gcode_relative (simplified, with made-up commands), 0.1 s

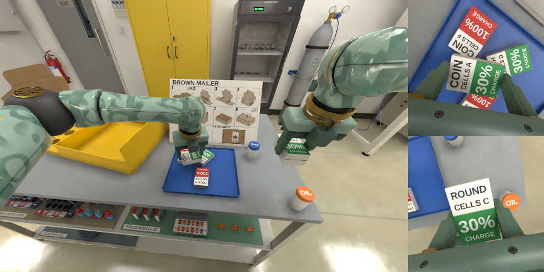R 457 -188 1057, 20 0 -98, 1 -100 1, 50. L 538 97 924, 18 8 -98, 39 -92 0, 74. Base. Head 6 39. Camera 185 9 1305, 77 8 -63, 11 -99 0

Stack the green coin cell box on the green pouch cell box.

T1 G91 G1 X0.0 Y0.0 Z0.0 A0.0 B0.0 C0.0 S47.0
T2 G91 G1 X7.3 Y-6.5 Z-0.4 A0.1 B-0.3 C4.5 S72.0
